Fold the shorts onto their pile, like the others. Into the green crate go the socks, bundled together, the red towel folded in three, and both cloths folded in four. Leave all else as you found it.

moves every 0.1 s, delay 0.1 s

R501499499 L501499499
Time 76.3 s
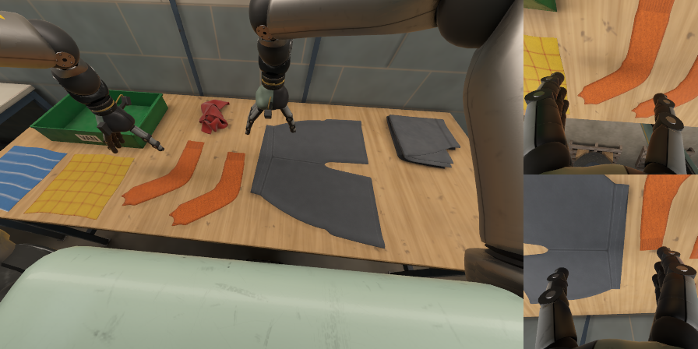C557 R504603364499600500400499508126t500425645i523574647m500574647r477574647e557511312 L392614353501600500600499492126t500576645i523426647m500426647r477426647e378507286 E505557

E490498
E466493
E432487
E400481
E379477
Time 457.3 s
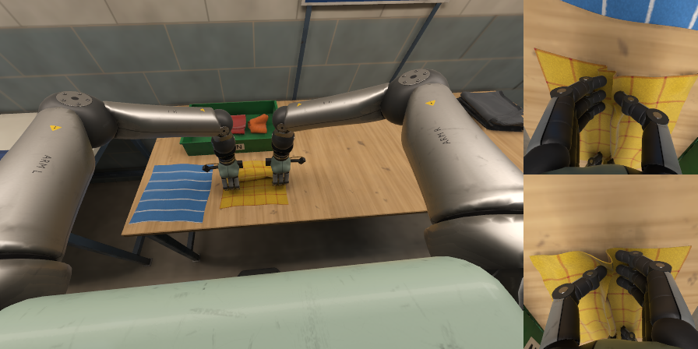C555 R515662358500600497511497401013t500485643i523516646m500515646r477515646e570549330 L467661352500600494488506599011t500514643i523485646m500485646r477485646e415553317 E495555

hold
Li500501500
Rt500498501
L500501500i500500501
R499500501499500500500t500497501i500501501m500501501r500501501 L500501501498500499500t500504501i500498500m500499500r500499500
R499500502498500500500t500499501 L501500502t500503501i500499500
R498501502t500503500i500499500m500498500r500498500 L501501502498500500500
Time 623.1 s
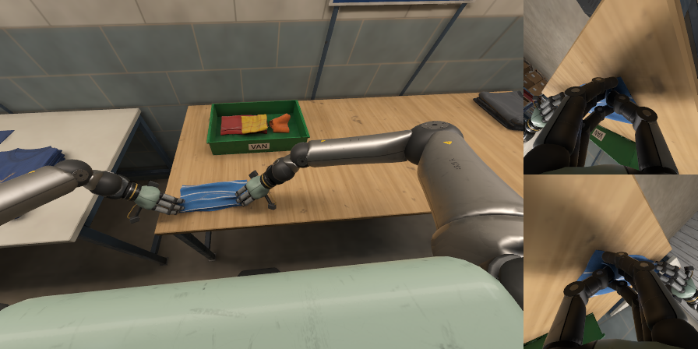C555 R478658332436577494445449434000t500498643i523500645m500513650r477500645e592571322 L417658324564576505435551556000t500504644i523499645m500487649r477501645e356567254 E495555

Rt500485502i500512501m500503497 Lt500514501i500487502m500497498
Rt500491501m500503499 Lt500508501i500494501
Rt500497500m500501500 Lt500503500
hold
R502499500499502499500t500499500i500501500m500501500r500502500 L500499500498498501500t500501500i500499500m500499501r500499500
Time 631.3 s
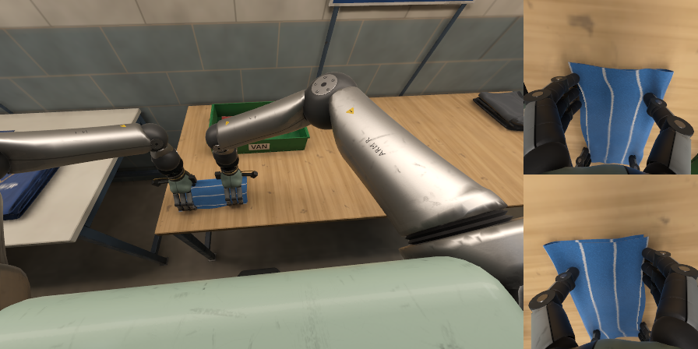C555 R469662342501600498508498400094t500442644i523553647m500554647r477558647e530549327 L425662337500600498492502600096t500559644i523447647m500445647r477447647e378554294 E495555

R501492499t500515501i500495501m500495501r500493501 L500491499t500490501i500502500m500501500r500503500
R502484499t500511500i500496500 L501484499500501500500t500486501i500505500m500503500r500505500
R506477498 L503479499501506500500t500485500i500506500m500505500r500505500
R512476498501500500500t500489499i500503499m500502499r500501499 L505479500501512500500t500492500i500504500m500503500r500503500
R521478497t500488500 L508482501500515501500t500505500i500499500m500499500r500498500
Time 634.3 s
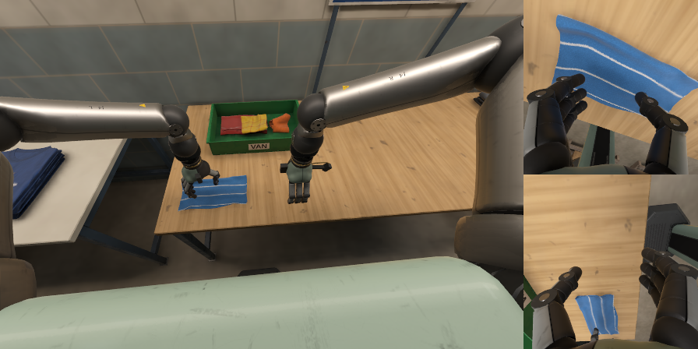C555 R527635332500600500508500400089t500446645i523552647m500552647r477552647e590527321 L442649340498600499591502541072t500546645i523455647m500456647r477456647e389543304 E495555

R529491493e527494484 L509498501500517500500t500498500i500502500m500502500r500502500
R528492493500500500500e527498483 L509498501500517500500i500501500
R522494494e520499486 L506499500500513500500t500494500i500503500m500503500r500503500
R513496496 L503499500500508500500t500499500i500500499m500501500r500501500
R505498498 L501499499t500496500i500503500m500503500r500503500
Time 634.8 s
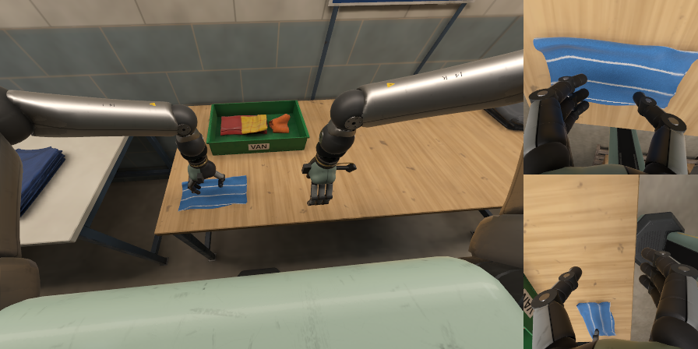C555 R542632330500600500508500400089t500446645i523552647m500552647r477552647e605526312 L446649342498600500599502512065t500543645i523458647m500460647r477459647e393541306 E495555

R501498499 Lt500501500i500501500m500499500r500499500
L500500499500500500500
Lr500499500
L500499499
hold
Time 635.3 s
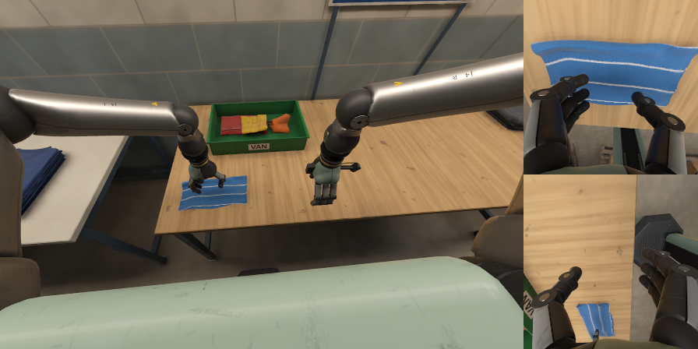C555 R544631329500600500508500400089t500446645i523552647m500552647r477552647e606525310 L447649342498600500600502508064t500541645i523460647m500460647r477460647e394541306 E495555

R499500499 L499499499
L498499499
hold
R499499499
hold
hold
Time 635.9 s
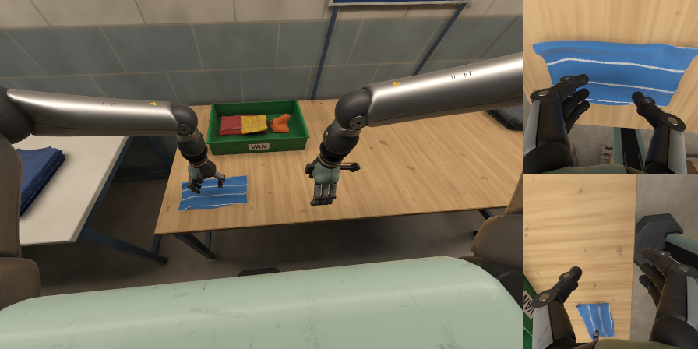C555 R543631329500600500508500400089t500446645i523552647m500552647r477552647e606525311 L447648342498600500600502509064t500541645i523460647m500460647r477460647e393541306 E495555

L500503499
L500506500
L501510501
L501514501
L501515500
L500514501
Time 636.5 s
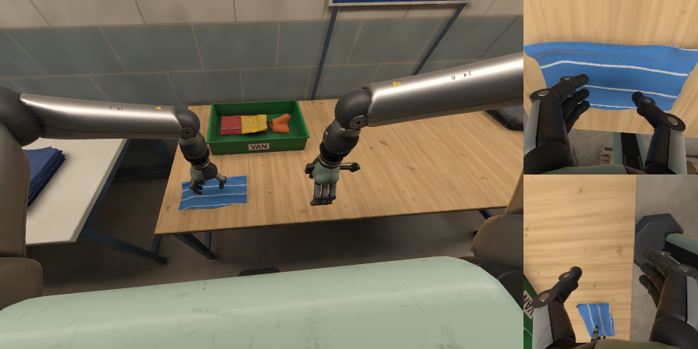C555 R543631329500600500508500400089t500446645i523552647m500552647r477552647e606525311 L447653342498600500600502509064t500542645i523460647m500460647r477460647e395544307 E495555

L500515500
L500515499
L500511499
L500506499t500498500i500502500m500502500r500502500
Li500501500m500501500r500501500
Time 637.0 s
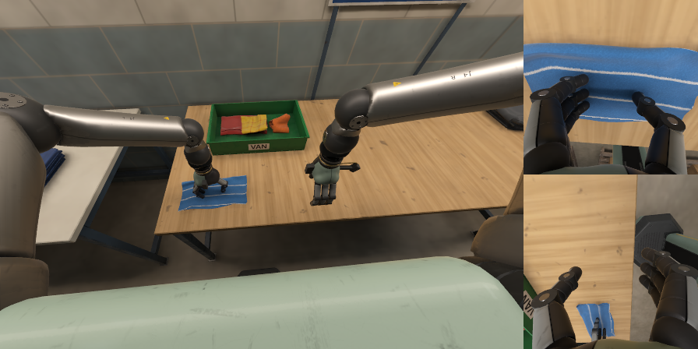C555 R543631329500600500508500400089t500446645i523552647m500552647r477552647e606525311 L447661343498600500600502509064t500542645i523460647m500460647r477460647e396549309 E495555

Lt500494500i500503500m500503500r500503500
Lt500497500
L499501499500500501500t500495500i500505500m500505500r500505500
Lt500495500i500505500m500505500r500505500
Li500505500m500505500r500505500
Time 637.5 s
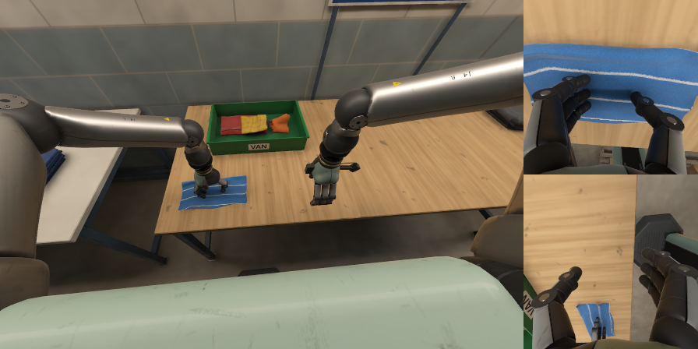C555 R543631329500600500508500400089t500446645i523552647m500552647r477552647e606525311 L447661343498600500600502509058t500539645i523463647m500463647r477463647e396549309 E495555

Lt500495500i500505500m500505500r500505500
Lt500495500i500505500m500505500r500505500
Lt500495500i500505500m500505500r500505500
Lt500495500i500504500m500504500r500504500
L498501498500500502500t500495500
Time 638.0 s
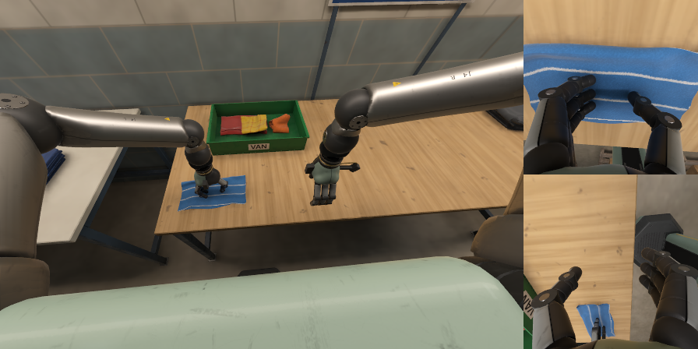C555 R543631329500600500508500400089t500446645i523552647m500552647r477552647e606525311 L447661343498600500600502509046t500534645i523471647m500470647r477470647e396549309 E495555

Lt500495500
Lt500496499i500502499m500502499r500503499
Lt500492498i500505499m500505499r500505499
Lt500498500i500500501m500501500r500501500
Lt500498500i500501500m500501500r500501500
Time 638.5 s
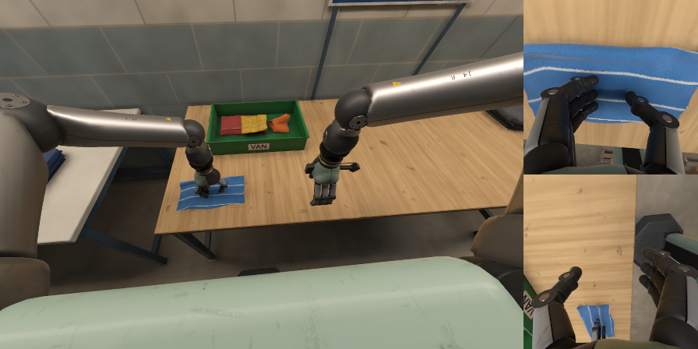C555 R543631329500600500508500400089t500446645i523552647m500552647r477552647e606525311 L447661343497600500600503509037t500529644i523475646m500474646r477475646e397549309 E495555

Lt500501501i500498500m500498500r500498500
Lm500498500r500498500
Lt500501501
L499497498
L499494498t500503501i500497500m500497500r500497500
L499494499500500500500t500503500
R500499499 L497496499500500499500t500502500
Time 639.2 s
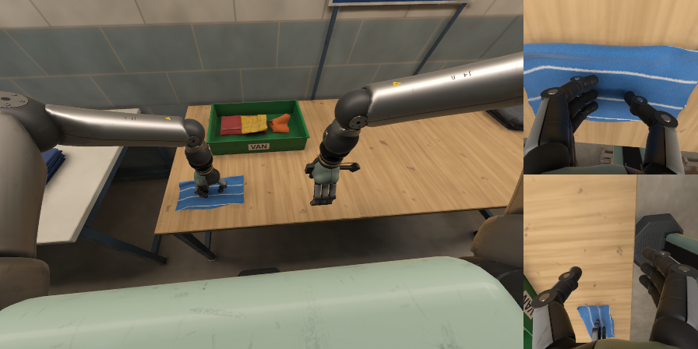C555 R543631329500600500508500400089t500446645i523552647m500552647r477552647e606525311 L447660343497600500600503509039t500529645i523473646m500473646r477473646e397548309 E495555

L496497499t500504500i500496500m500496500r500496500
L497498499500500499500t500502500i500498500m500498500r500498500
L497498499t500505500i500495500m500495500r500495500
L497499498t500502500i500498500m500498500r500498500
L497500498t500505500i500496500m500496500r500495500
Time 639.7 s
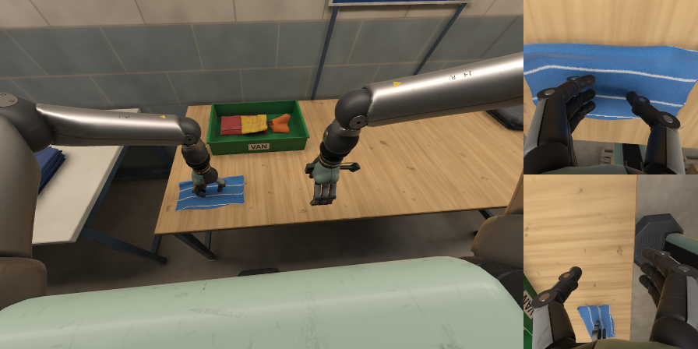C555 R543631329500600500508500400089t500446645i523552647m500552647r477552647e606525311 L446659343498600500600502508047t500533645i523468646m500468646r477469646e394548308 E495555

L497501499500500499500t500502500i500498500m500498500r500498500
L497501499t500505500i500495500m500495500r500495500
L497501499t500507500i500493500m500493500r500493500
L498503499
L499504499
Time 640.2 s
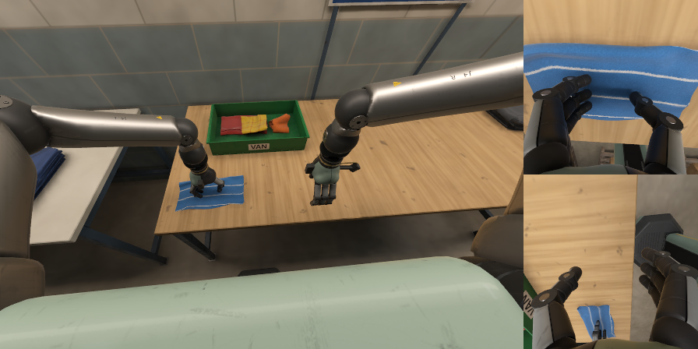C555 R543631329500600500508500400089t500446645i523552647m500552647r477552647e606525311 L444660342499600500600501508058t500539645i523463646m500463646r477462646e393548307 E495555

L500503499
L500503499
hold
hold
hold
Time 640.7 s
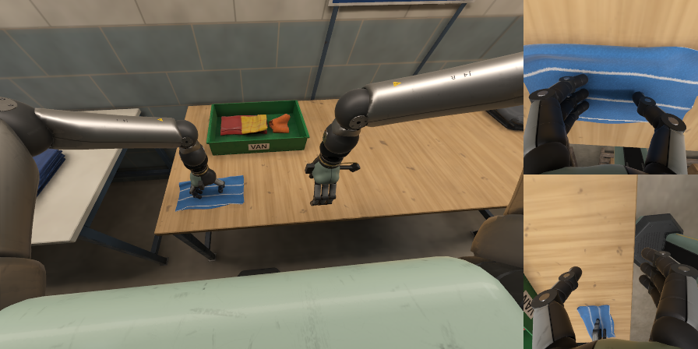C555 R543631329500600500508500400089t500446645i523552647m500552647r477552647e606525311 L444661343499600500600501508065t500542645i523459646m500459646r477459646e393549307 E495555

Lt500499500i500502500m500502500r500502500
Lt500497500
Lt500492499i500504500m500504500r500504500
Lt500488499i500506500m500506500r500506500
Lt500488499i500506500m500506500r500506500
Lt500489499i500507500m500506500r500507500
Lt500491499i500507500m500506500r500507500
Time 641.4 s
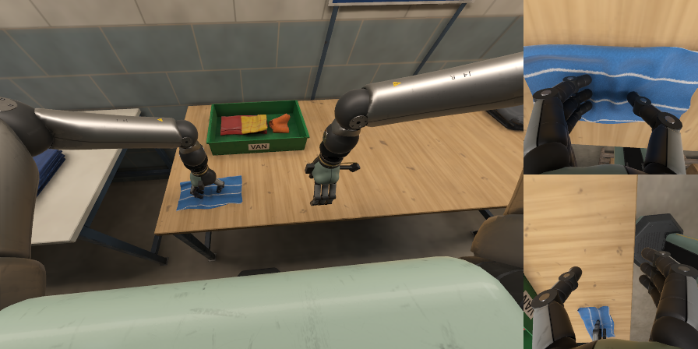C555 R543631329500600500508500400089t500446645i523552647m500552647r477552647e606525311 L444661343499600500600501509049t500532644i523465646m500465646r477465646e393549307 E495555

Lt500493499i500507499m500507499r500507499
Lt500496500m500505500r500505500
Lt500498500i500504500
Lt500501500i500501500
Lt500504501i500499500m500499500r500499500
Lt500506502i500498501m500498501
Lt500506502r500498501
Lt500506502m500498501
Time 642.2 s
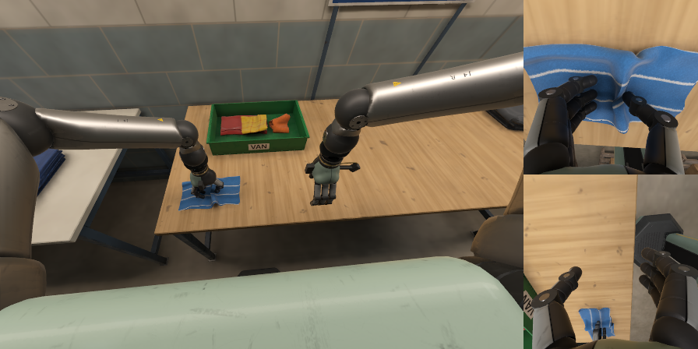C555 R543631329500600500508500400089t500446645i523552647m500552647r477552647e606525311 L444661343499600500600501509038t500528644i523471646m500471646r477471646e393549307 E495555

Lt500506501i500499500m500498500r500499500
Lt500506501
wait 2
Lt500500501i500502500m500502500r500502500
L500501499500500501500t500498500i500501500m500501500r500501500
Lt500493499i500503500m500503500r500503500
Lt500489497i500505499m500506499r500505499
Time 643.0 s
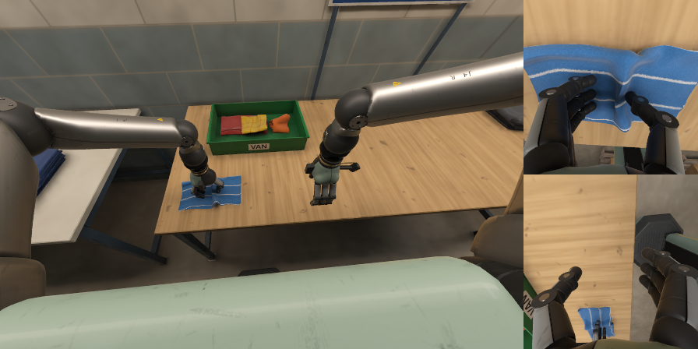C555 R543631329500600500508500400089t500446645i523552647m500552647r477552647e606525311 L444661343499600500600501508042t500530645i523471647m500471647r477471646e393549307 E495555

L499501498500500501500t500489497i500506499m500506499r500506499
Lt500491498i500506499m500506499r500506499
L500500499500500501500t500493498i500505499m500505499r500505499
Lt500494499i500505499m500505499
L500500499500500501500r500504500
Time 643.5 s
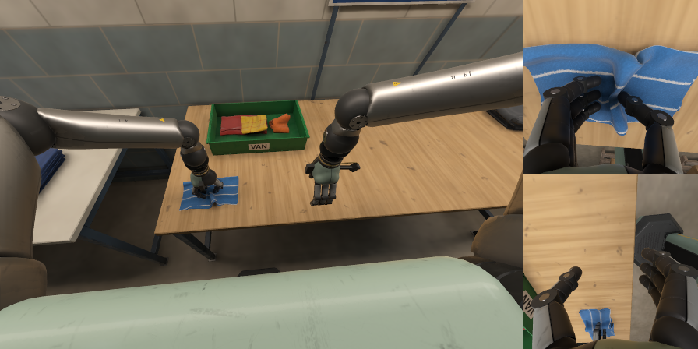C555 R543631329500600500508500400089t500446645i523552647m500552647r477552647e606525311 L444662342498600500600502508023t500518642i523478645m500478645r477478645e394549307 E495555

Lt500496500i500504500m500504500
L500499499r500503500
Lt500497500i500503500m500503500r500503500
Lt500496500i500503500m500503500r500503500
L500500499i500503500m500503500r500503500
Lt500496499i500503500m500503500r500503500
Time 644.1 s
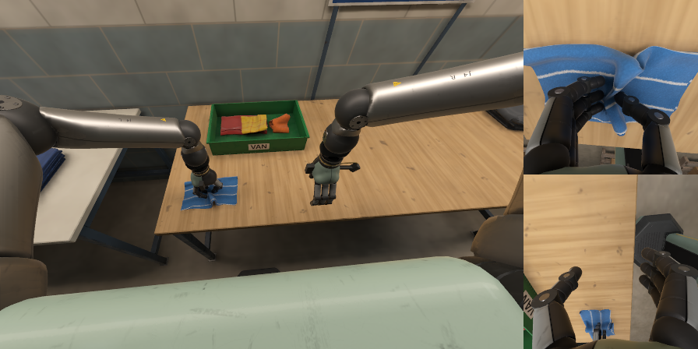C555 R543631329500600500508500400089t500446645i523552647m500552647r477552647e606525311 L444662342497600500600503508013t500514642i523483645m500483645r477483645e394549308 E495555

Lt500496499i500503500m500503500r500503500
Lt500496499i500503500m500503500r500503500
Lt500498500
Lt500500501i500501500r500501500
Lt500502502m500500501
Li500499501r500499501
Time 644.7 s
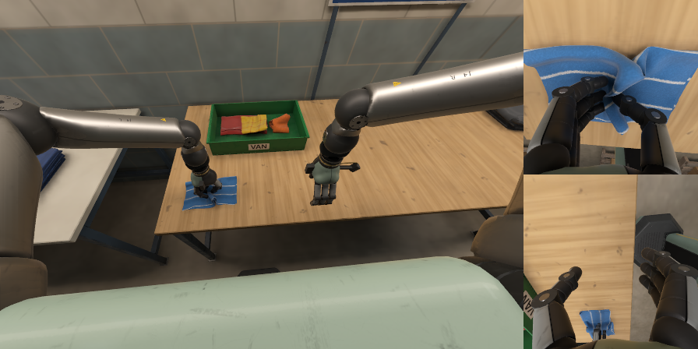C555 R543631329500600500508500400089t500446645i523552647m500552647r477552647e606525311 L444662342497600500600503508006t500511642i523487645m500487645r477487645e394549308 E495555

Lt500502501
hold
Lt500502501
Lt500502501
hold
L500500499500500501500t500499500i500502500m500502500r500502500
L500500499500500502500t500497499
Lt500494498i500504499m500504499r500504499
Lt500493498i500504499m500504499r500504499
Li500504499m500504499r500504499
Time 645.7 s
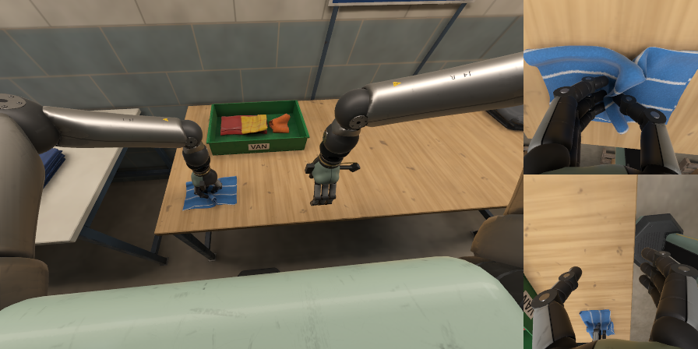C555 R543631329500600500508500400089t500446645i523552647m500552647r477552647e606525311 L444661342495600500600505509005t500511643i523488646m500488646r477488646e395549308 E495555

Lt500494498m500505499
Li500503499r500503499
Li500503499
hold
L500497499i500503499
L500494499t500494497
L500489499m500506498r500502499
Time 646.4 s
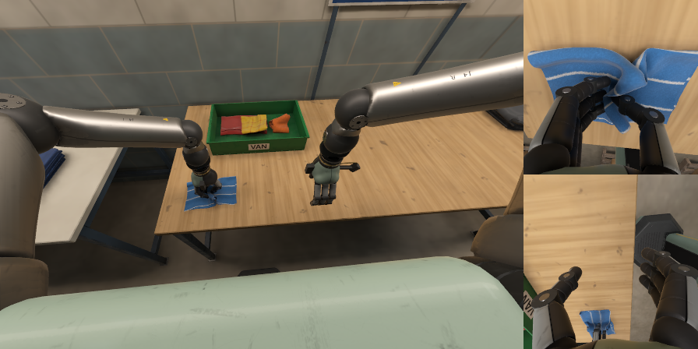C555 R543631329500600500508500400089t500446645i523552647m500552647r477552647e606525311 L444661342495600500600505508003t500509643i523491645m500488646r477491645e395549308 E495555

L500484499
L500482499t500495498r500502500
L499482499
L499482500
L500482499
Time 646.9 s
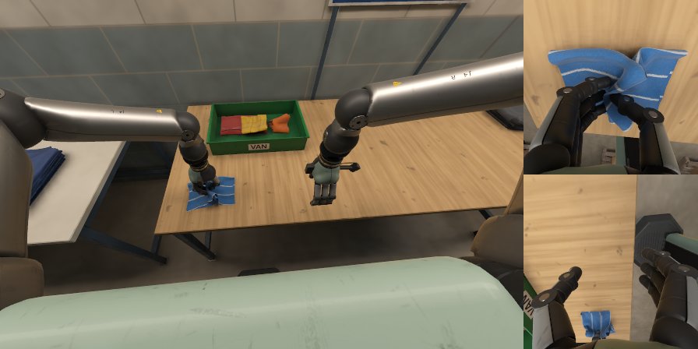C555 R543631329500600500508500400089t500446645i523552647m500552647r477552647e606525311 L444653342495600500600505508002t500508642i523492645m500488647r477492645e394544307 E495555

L500482499i500502500
L500483499
L500482499e502487499
L500482499t500495498r500502499
L500482499
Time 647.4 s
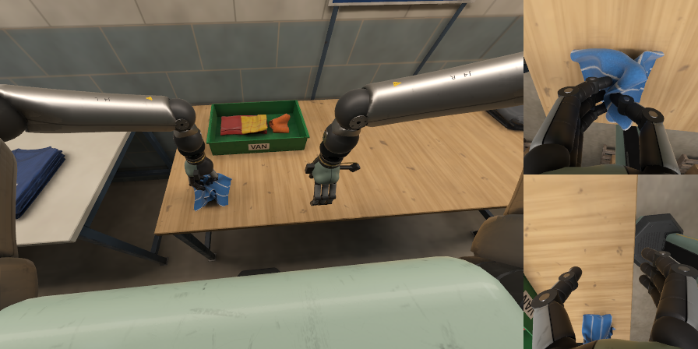C555 R543631329500600500508500400089t500446645i523552647m500552647r477552647e606525311 L444644342495600500600505508002t500508642i523493645m500488647r477492645e393538305 E495555

L500483499
L500483500
L500482499
L500482498e503486498
L500482499e504480497
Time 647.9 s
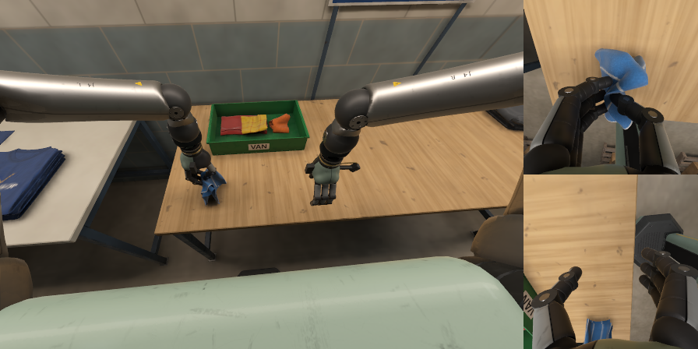C555 R543631329500600500508500400089t500446645i523552647m500552647r477552647e606525311 L444635342495600500600505508002t500507642i523493645m500488647r477493645e392533304 E495555

L500482499e504483497
L500483499
L499487499
L499491499
hold
